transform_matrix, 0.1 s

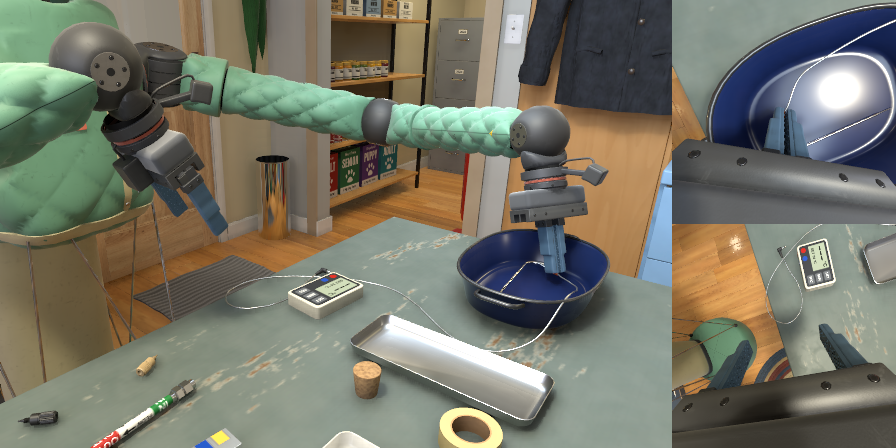R 599 -159 949, 11 45 -88, 97 -23 0, 86. L 993 208 831, 29 -23 -93, -64 -77 0, 3. Camera 1071 -594 1166, -48 80 -35, 86 52 1
right matrix: 0.205 0.973 0.109 0.599 0.860 -0.232 0.454 -0.159 0.467 0.001 -0.884 0.949; gripper: 0.086
left matrix: 0.717 -0.635 0.288 0.993 -0.591 -0.772 -0.233 0.208 0.370 -0.003 -0.929 0.831; gripper: 0.003

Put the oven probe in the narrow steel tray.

right matrix: 0.204 0.973 0.110 0.599 0.861 -0.232 0.453 -0.159 0.466 0.003 -0.885 0.949
left matrix: 0.724 -0.625 0.290 0.991 -0.582 -0.780 -0.229 0.205 0.369 -0.003 -0.929 0.867; gripper: 0.000
